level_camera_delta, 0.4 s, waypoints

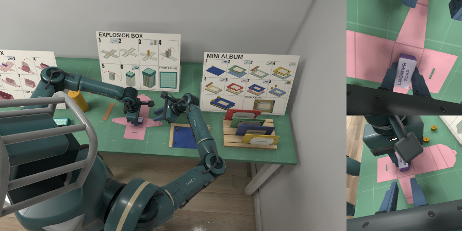R -108 981 601, -74 66 8, 10 0 99, 26. L -211 1040 613, -2 100 0, -10 0 -99, 29. Base. Camera 1056, -2 85 52, 100 3 0

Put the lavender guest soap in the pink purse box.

L500499500500500500545 B500500500
